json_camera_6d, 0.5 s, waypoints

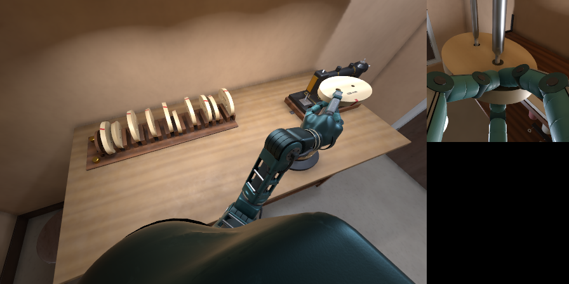R 347 -115 504, 56 -73 39, -76 -64 -11, 9, tips 0 -6 146, 7 4 148, -21 12 153. Base. Head -36 54. Camera 695, 0 -59 -81
{"arm": {"position": [0.347, -0.115, 0.504], "rotation": [-0.330, 0.236, 0.914, -0.761, -0.640, -0.110], "gripper": 0.009, "thumb": [0.000, -0.006, 0.146], "index": [0.007, 0.004, 0.148], "middle": [-0.021, 0.012, 0.153]}, "base": [0.000, 0.000, 0.000], "head": [-0.628, 0.941]}

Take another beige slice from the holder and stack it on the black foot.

{"arm": {"position": [0.347, -0.038, 0.610], "rotation": [-0.329, 0.235, 0.914, -0.761, -0.639, -0.109], "gripper": 0.020, "thumb": [0.000, 0.009, 0.136], "index": [-0.020, -0.011, 0.124], "middle": [0.020, -0.012, 0.121]}, "base": [0.000, 0.000, 0.000], "head": [-0.627, 0.941]}
